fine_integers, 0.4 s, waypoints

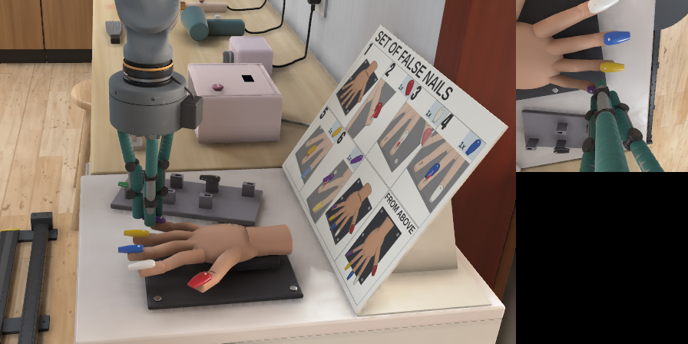R 227 -387 59, 0 1 -100, -56 83 1, 15. Camera -639 -332 574, 86 -21 -46, -21 -98 6
22748,-38689,5852,-9242,30025,168,1483

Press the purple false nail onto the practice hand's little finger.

22745,-38690,6024,-9230,29986,46,2503
